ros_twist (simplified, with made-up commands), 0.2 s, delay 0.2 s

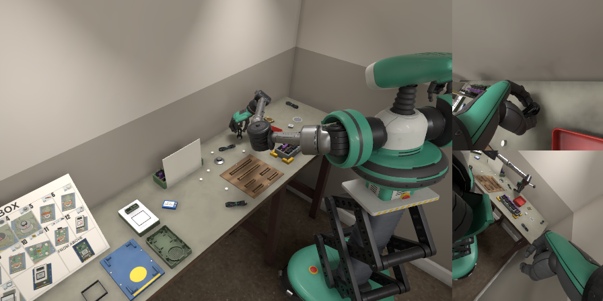R 211 -331 322, 1 0 -100, 71 71 0, 3, tips 15 34 124, 16 60 125, 6 43 74, -10 40 66, -22 39 60. L 605 387 47, 0 0 -100, -32 -95 0, 27, tips 15 -25 124, 24 -67 125, 7 -67 125, -9 -40 58, -21 -40 53. Base. Camera -658 815 964, 76 -21 -62, -27 -96 0

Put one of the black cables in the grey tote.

right_twist: {linear: {x: 0.000, y: 0.000, z: 0.000}, angular: {x: 0.00, y: 0.00, z: 0.00}}
right_gripper: {position: 0.003}
right_thumb: {thumb_x: 0.000, thumb_y: 0.000, thumb_z: 0.000}
right_index: {index_x: 0.000, index_y: 0.000, index_z: 0.000}
right_middle: {middle_x: 0.000, middle_y: 0.000, middle_z: 0.000}
right_ring: {ring_x: 0.000, ring_y: 0.000, ring_z: 0.000}
right_little: {little_x: 0.000, little_y: 0.000, little_z: 0.000}
left_twist: {linear: {x: 0.002, y: 0.004, z: 0.011}, angular: {x: 0.00, y: 0.00, z: 0.00}}
left_gripper: {position: 0.012}
left_thumb: {thumb_x: 0.000, thumb_y: 0.000, thumb_z: 0.000}
left_index: {index_x: 0.000, index_y: 0.000, index_z: 0.000}
left_middle: {middle_x: 0.000, middle_y: 0.000, middle_z: 0.000}
left_ring: {ring_x: 0.000, ring_y: 0.000, ring_z: 0.000}
left_little: {little_x: 0.000, little_y: 0.000, little_z: 0.000}
cmd_vel: {linear: {x: 0.000, y: 0.000}, angular: {z: 0.00}}
